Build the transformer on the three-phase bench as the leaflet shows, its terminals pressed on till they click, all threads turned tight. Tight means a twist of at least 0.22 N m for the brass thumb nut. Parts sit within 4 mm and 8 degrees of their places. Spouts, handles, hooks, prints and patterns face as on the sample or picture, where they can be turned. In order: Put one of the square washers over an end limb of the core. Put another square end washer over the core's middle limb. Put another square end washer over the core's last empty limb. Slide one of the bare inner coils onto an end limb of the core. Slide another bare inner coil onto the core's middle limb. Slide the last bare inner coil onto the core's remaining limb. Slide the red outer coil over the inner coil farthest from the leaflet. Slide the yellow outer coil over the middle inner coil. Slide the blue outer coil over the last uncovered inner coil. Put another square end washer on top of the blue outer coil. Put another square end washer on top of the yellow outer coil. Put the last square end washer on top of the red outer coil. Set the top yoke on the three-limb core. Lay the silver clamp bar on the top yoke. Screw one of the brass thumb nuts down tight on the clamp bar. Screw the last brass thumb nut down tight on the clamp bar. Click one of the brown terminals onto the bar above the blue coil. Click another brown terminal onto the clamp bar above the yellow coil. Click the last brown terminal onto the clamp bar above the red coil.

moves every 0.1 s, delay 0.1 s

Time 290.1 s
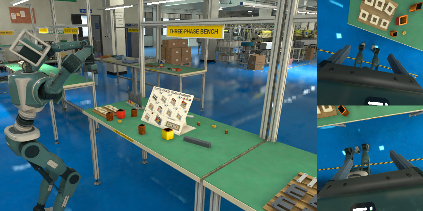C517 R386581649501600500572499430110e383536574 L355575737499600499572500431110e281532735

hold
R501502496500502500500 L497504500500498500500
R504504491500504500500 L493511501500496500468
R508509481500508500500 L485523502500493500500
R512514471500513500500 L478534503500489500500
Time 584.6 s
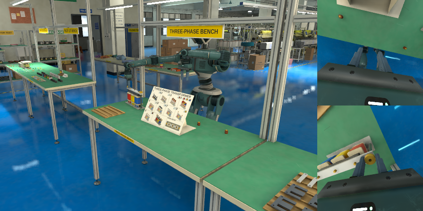C517 R424631836500600501462499593030e488569874 L552593733501600500435500576043e619542701

R500501500500546500500
R500501500500557500500
R500501500500558500500
R500501500500558500500
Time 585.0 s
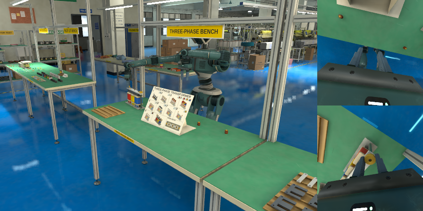C517 R424631836500600501524499597030e488569874 L552593733501600500435500576043e619542701

R500501499500558500500
R500501499500558500500
R500501499500558500500
R500501499500558500500
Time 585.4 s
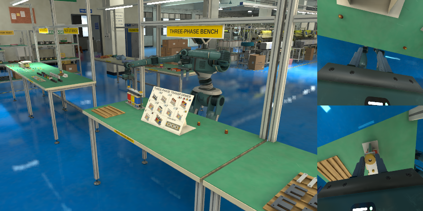C517 R424631836500600501588499547030e488570874 L552593733501600500435500576043e619542701

R500500499500558500500
R500500499500558500500
R499500499500558500500
R499500499500558500500
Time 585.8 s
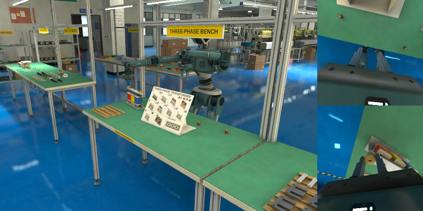C517 R424631836500600501594500467030e488570874 L552593733501600500435500576043e619542701

R499500499500558500500
R499500499500558500500
R499500499500558500500
R499500499500558501500e500498501
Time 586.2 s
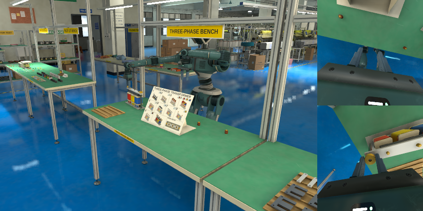C517 R424632836501600502539501408030e488571874 L552593733501600500435500576043e619542701

R499500499500558501500
R499500499500558500500
R499500500500558500500
R499500500500559500500
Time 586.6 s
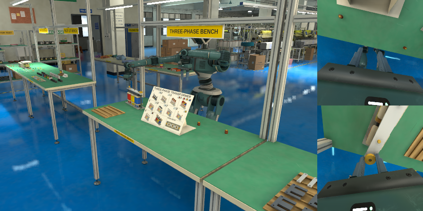C517 R424632836501600501458501409030e488570874 L552593733501600500435500576043e619542701

R499500500500558500500
R499500500500558500500
R499500500500558500500
R499500500500558500500
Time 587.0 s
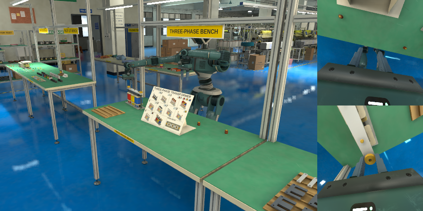C517 R424632836500600501405500470030e488571874 L552593733501600500435500576043e619542701

R499500500500559500500
R499500500500558500500
R500500500500554500500
R500500500500535500500
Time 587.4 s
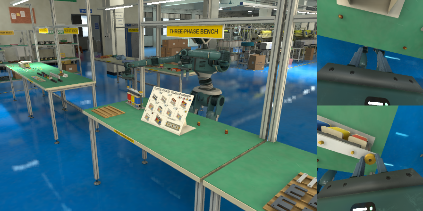C517 R424632836500600501414499550030e489571874 L552593733501600500435500576043e619542701

R500500500500514500500
hold
hold
R500500500500500500510
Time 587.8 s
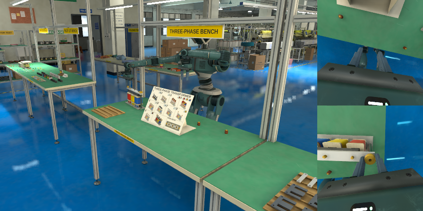C517 R424632836500600501426499568030e489572875 L552593733501600500435500576043e619542701

R500500500500500500509
hold
hold
R500500500500496500500
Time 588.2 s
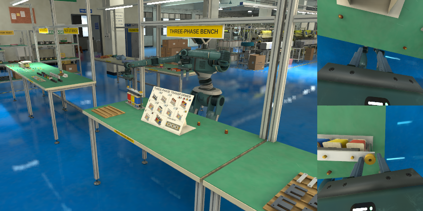C517 R424632836500600501426499568039e489572875 L552593733501600500435500576043e619542701

R500500500500478500500
R500500500500459500500
R500500500500449500500
R500500500500446500500
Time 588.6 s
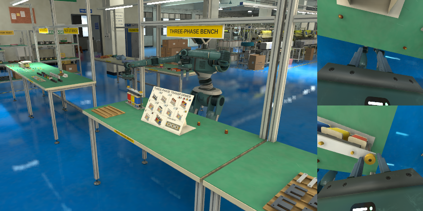C517 R424632836500600501406500534039e489571874 L552593733501600500435500576043e619542701

R500499500500446500500
R500499500500446500500
R500500500500446500500
R500500500500446501500
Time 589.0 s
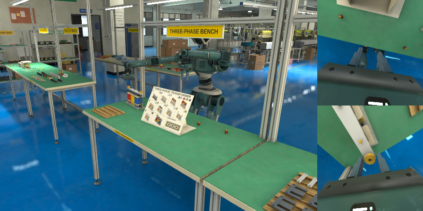C517 R424631836500600501409501459039e489571874 L552593733501600500435500576043e619542701

R500500500500446501500e499497501
R500500500500446500500
R500500500500446500500
R500501500500446500500
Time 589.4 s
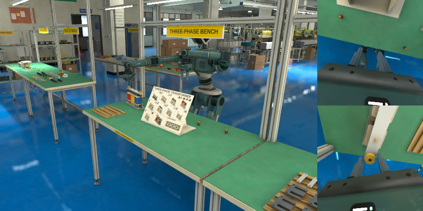C517 R424631836500600501464501407039e488570874 L552593733501600500435500576043e619542701

R500500500500446500500
R500500500500446500500
R500500500500446501500
R500500500500446501500
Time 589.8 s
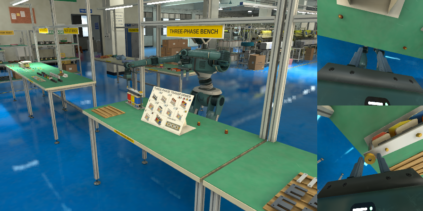C517 R424632836500600501540501408039e488570874 L552593733501600500435500576043e619542701

R500500501500446500500
R500500500500446500500
R500500500500446500500
R500500500500446500500
